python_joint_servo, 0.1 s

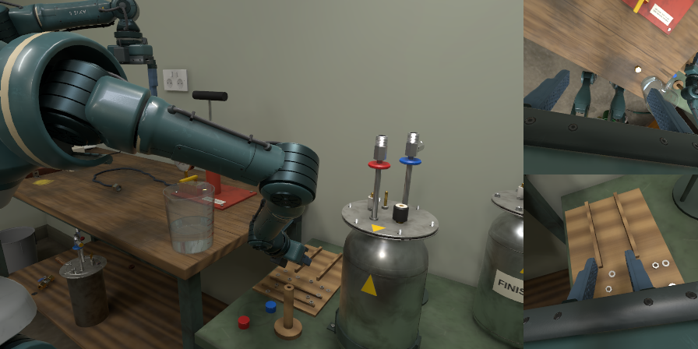R joints 50 60 -97 85 -3 -43 -69, 516 -438 733, 70 -30 -65, -37 -93 2, 40. L joints 119 12 -97 72 -63 98 -120, 484 27 1175, 0 0 -100, 0 -100 0, 110. Torso joints 413. Base. Camera -317 -609 1231, 91 31 -29, 32 -95 0
right.servo_j([0.870, 1.042, -1.692, 1.487, -0.059, -0.750, -1.210])
right.gripper.move(0.040)
left.servo_j([2.068, 0.212, -1.691, 1.259, -1.104, 1.708, -2.091])
left.gripper.move(0.110)
torso.move(0.413)
base.move(0.000, 0.000, 0.000)

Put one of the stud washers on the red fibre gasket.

right.servo_j([0.798, 0.992, -1.675, 1.382, -0.234, -0.646, -1.118])
left.servo_j([2.069, 0.212, -1.691, 1.260, -1.104, 1.708, -2.090])
